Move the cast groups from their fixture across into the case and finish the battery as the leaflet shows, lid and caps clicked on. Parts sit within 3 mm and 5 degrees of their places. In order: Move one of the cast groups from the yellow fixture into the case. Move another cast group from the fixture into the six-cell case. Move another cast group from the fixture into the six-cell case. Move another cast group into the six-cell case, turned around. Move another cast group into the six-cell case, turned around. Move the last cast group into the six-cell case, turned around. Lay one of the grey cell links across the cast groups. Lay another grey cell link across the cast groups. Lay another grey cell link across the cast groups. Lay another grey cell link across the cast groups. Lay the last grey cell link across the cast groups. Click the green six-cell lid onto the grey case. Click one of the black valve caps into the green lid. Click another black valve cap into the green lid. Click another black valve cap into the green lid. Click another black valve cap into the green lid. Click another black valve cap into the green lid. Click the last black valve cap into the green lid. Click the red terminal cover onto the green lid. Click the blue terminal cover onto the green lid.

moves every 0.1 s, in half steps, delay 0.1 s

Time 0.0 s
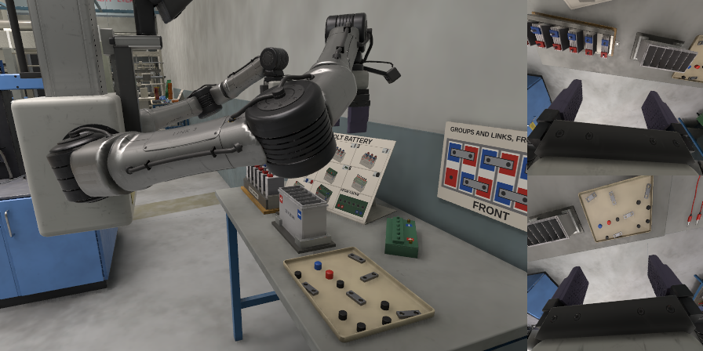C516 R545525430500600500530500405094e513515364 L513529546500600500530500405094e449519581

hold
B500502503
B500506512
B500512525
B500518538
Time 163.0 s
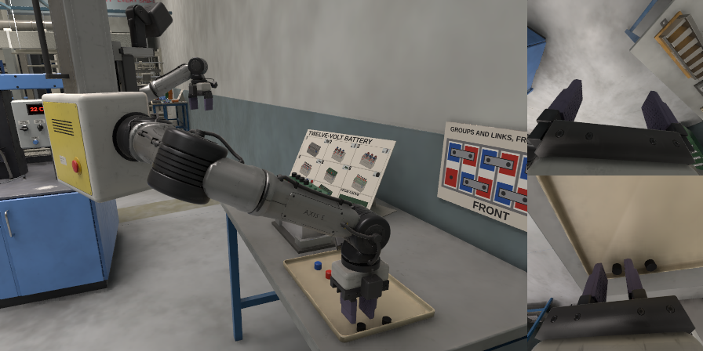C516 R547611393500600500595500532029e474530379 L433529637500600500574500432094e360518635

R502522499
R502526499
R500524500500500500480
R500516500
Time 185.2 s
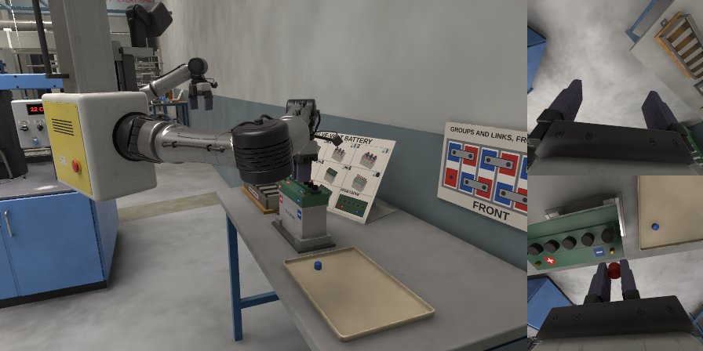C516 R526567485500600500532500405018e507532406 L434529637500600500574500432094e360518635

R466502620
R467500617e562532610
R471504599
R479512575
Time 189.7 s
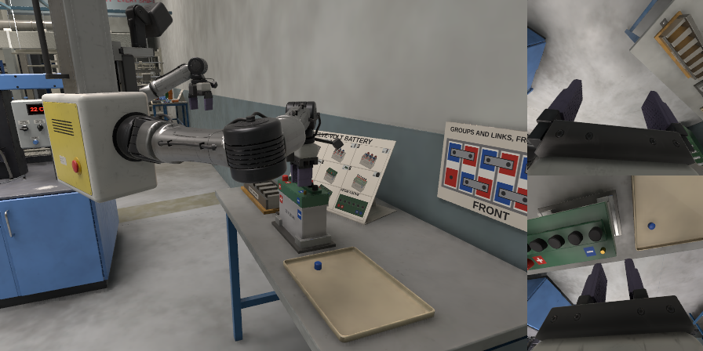C516 R529569471500600500532500405031e498527396 L433529637500600500574500432094e360518635

R522550409
R516566434
R512578456
R505584475
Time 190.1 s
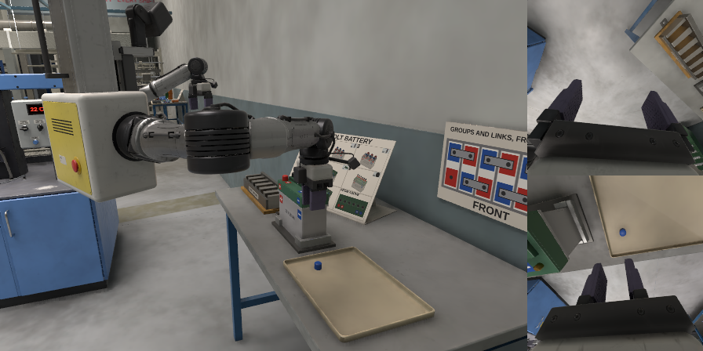C516 R533579451500600501532501405031e485522386 L433530637500600500574500432094e360518635

R503586487
R500590496
R500588500e522518513
R501578502
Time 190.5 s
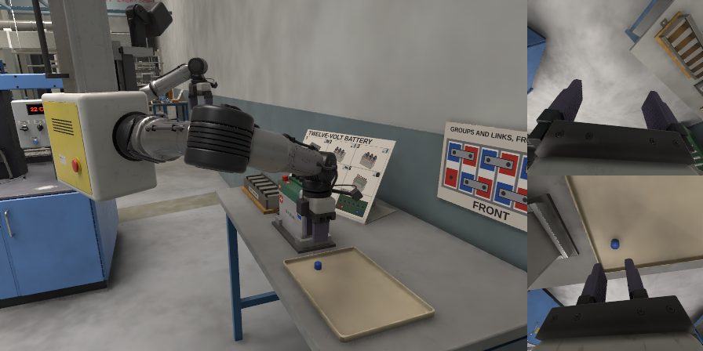C516 R534600447500600500532500405031e488523388 L433529637500600500574500432094e360518635

R500558500
R500532500
R500514500
hold
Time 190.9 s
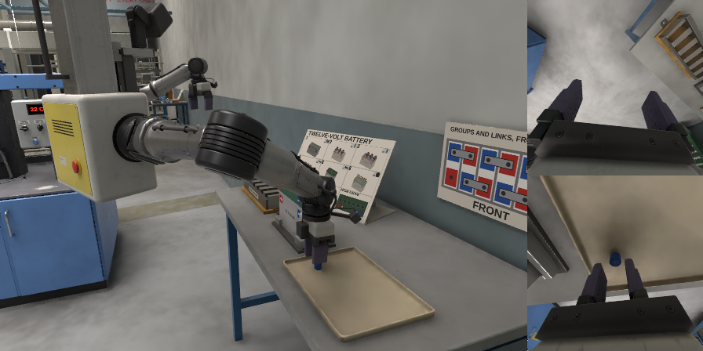C516 R534611447500600500532500405031e491525390 L433529637500600500574500432094e360519635

hold
hold
hold
R502510499
R502520499
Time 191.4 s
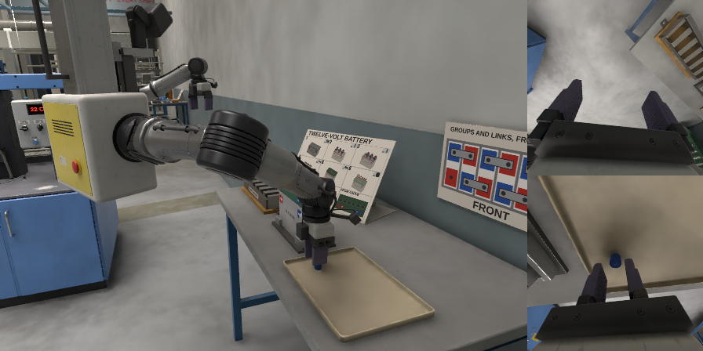C516 R534612447500600500532500405031e491526390 L433529637500600500574500432094e360519635

R502526499
R502524499498500501479
R500514500
hold
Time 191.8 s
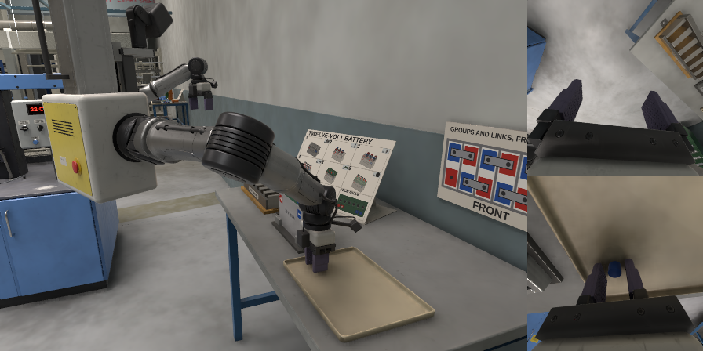C516 R535616447500600500532500405031e493527392 L433529637500600500574500432094e360519635

hold
hold
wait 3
R500498500
R500484500
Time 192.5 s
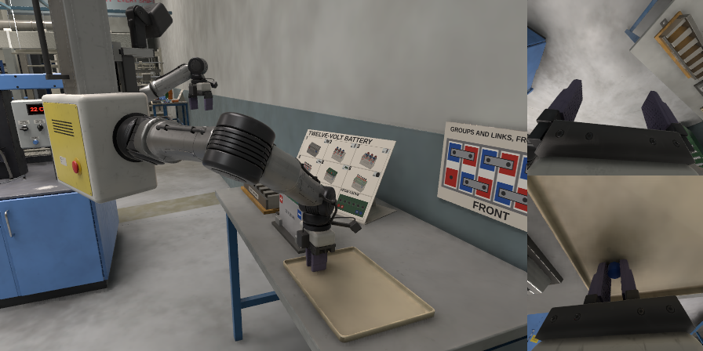C516 R535616447500600499532500405018e493527392 L433529637500600500574500432094e360519635

R500466500
R502434499
R502406499
R500388500e466486477
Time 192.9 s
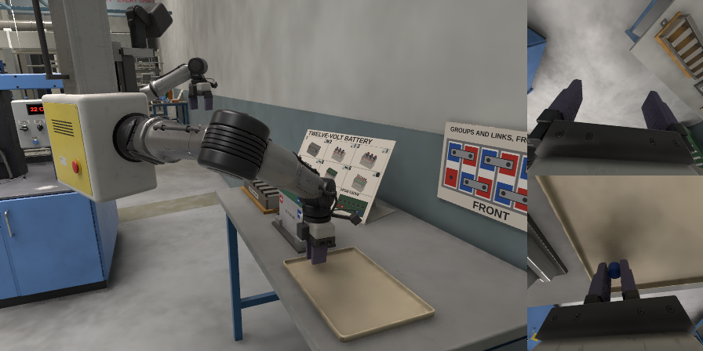C516 R535606447500600500532500405018e488523389 L433529637500600500574500432094e360519635

R498382501e466492477
R499380507
R498384519
R495402547
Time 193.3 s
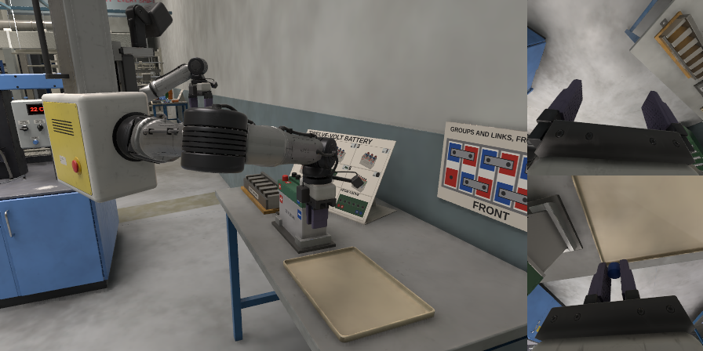C516 R534580448500600500532499405018e484522386 L433530637500600500574500433094e360518635

R487428578
R485460604
R483486614
R484504602
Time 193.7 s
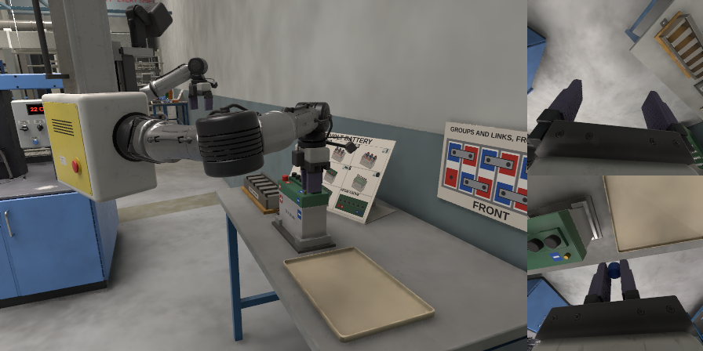C516 R532567465500600499532499405018e497526395 L433529637500600500574500432094e360518635

R487512578502500499500
R493522544
R497528517
R499520503
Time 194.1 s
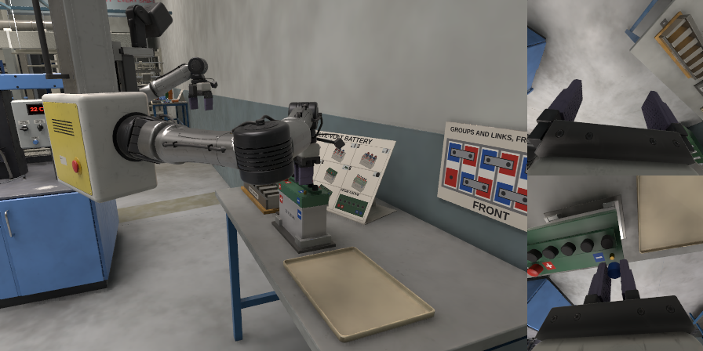C516 R530571479500600500532500405018e504530402 L433529637500600500574500432094e360518635

hold
hold
R500500500
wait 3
R500508500
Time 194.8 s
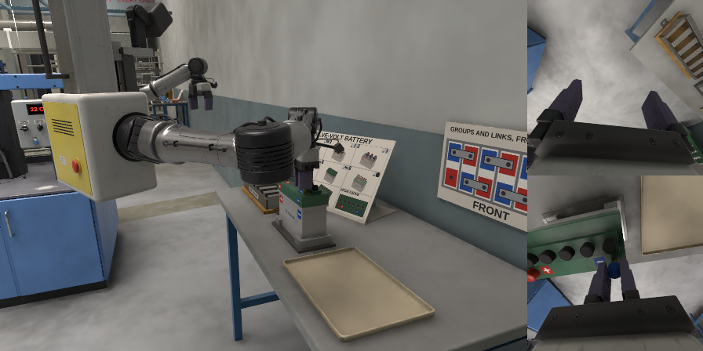C516 R530572479500600500532500405018e504530402 L433529637500600500574500432094e360518635

R503514501
R501518502
R500520500
R500520500
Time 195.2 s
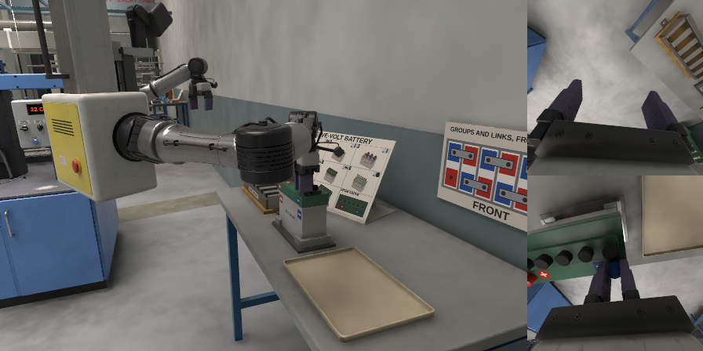C516 R530576480500600500532500405018e504531402 L433529637500600500574500432094e360518635

R500518500
R500512500
hold
hold
R500504500
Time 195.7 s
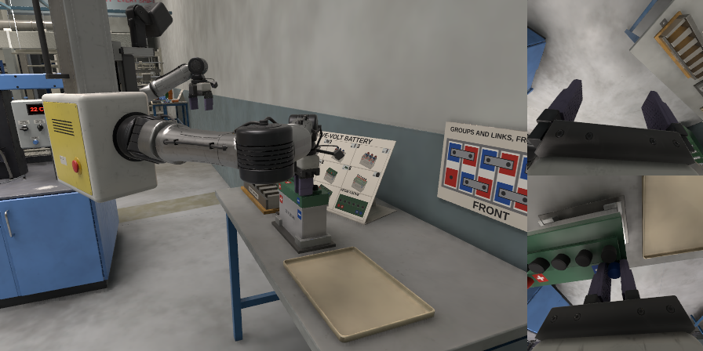C516 R530577480500600500532500405018e504531402 L434530637500600500574500432094e360518635

R500500500
R500498500
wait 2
R500498500500500500515
hold
R500500500500500500509
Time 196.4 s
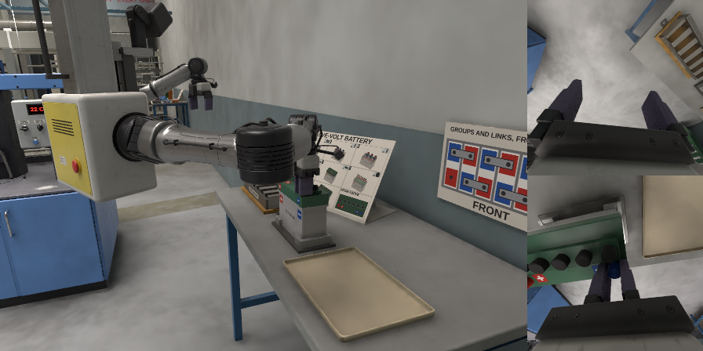C516 R530577480500600500532500405018e504531402 L433529637500600500574500432094e360518635

hold
hold
hold
hold
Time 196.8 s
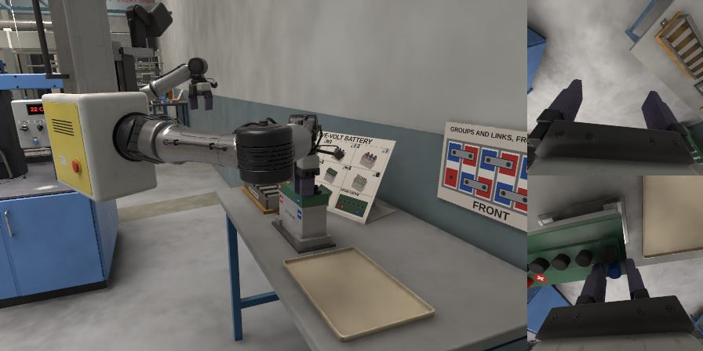C516 R530577480500600500532500405031e504531402 L434529637500600500574500432094e360518635

hold
R500492500
R500476500
R497452499
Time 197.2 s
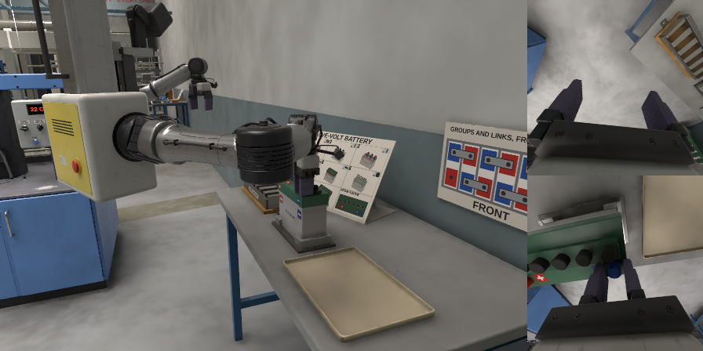C516 R530576480500600500532500405027e504531402 L433529637500600500574500432094e360518635

R491426496
R480412492500500500533
R468410489
R465424488
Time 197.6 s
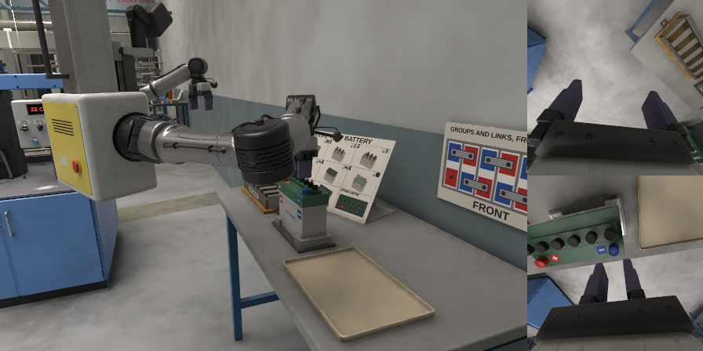C516 R528562479501600500532500405027e504530402 L434529637500600500574500432094e360518635

R473446491
R487472496
R495488498
hold
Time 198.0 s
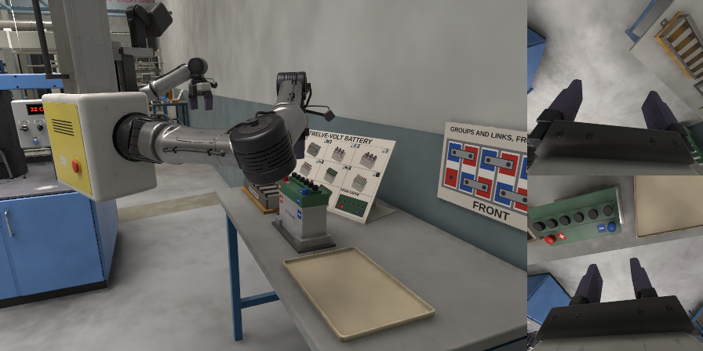C516 R522550477501600500532500405050e503529401 L433529637500600500574500432094e360518635

hold
hold
hold
hold
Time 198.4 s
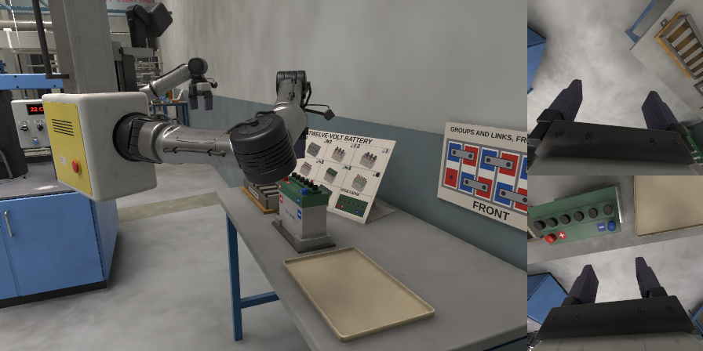C516 R522549477500600500532500405060e503529401 L433529637500600500574500432094e360518635

hold
hold
hold
hold
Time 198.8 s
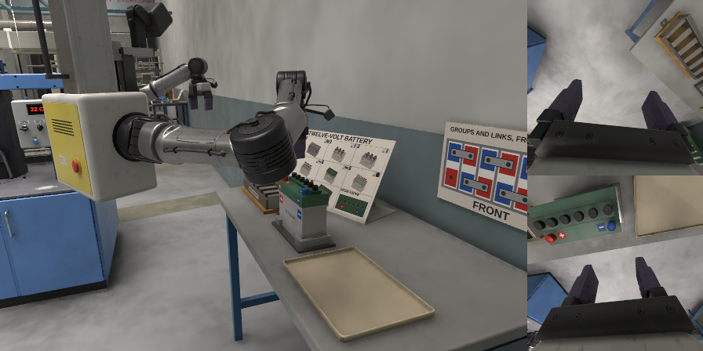C516 R522549477500600500532500405060e503529401 L433529637500600500574500432094e360518635

done
